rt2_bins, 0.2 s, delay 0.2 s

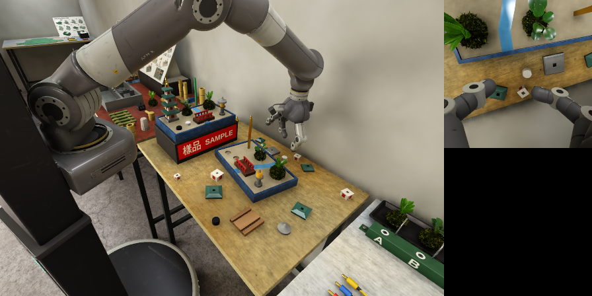R 577 -408 118, 2 3 -100, 69 72 4, 51, tips 0 -45 171, 30 124 157, 0 29 160, -30 125 157. Base. Camera -175 -585 581, 70 44 -56, 54 -84 0

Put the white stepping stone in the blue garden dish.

0 136 130 105 128 128 136 200 128 131 128 128 128 128 128 128 128 128 128 128 128 128 128
